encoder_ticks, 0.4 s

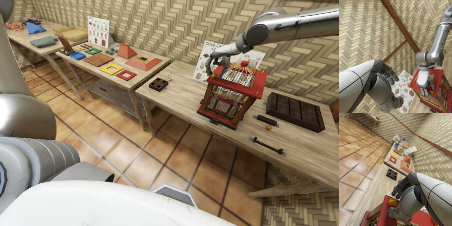R joints 113 52 -102 102 113 -35 3, 666 -28 286, 1 -1 -100, 46 89 0, 30, tips 15 27 134, 26 74 135, 7 74 135, -11 44 71. L joints 108 74 -63 101 113 -57 11, 634 150 581, 22 -26 -94, -60 72 -34, 42, tips 14 -22 134, 25 -80 135, 7 -80 135, -11 -80 131. Torso joints 671. Base. Camera 129 25 585, 61 20 -77, 31 -95 0
3329,2635,887,3213,3332,1653,2084,30,15,27,134,26,74,135,7,74,135,-11,44,71,3281,2892,1330,3199,3331,1394,2172,42,14,-22,134,25,-80,135,7,-80,135,-11,-80,131,671,0,0,2048

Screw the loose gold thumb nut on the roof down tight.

3163,2542,1165,2936,3568,1251,1415,30,15,27,134,26,73,135,7,74,135,-11,44,70,3281,2892,1331,3200,3332,1393,2171,42,13,-22,134,25,-80,135,7,-80,135,-11,-81,131,671,0,0,2048
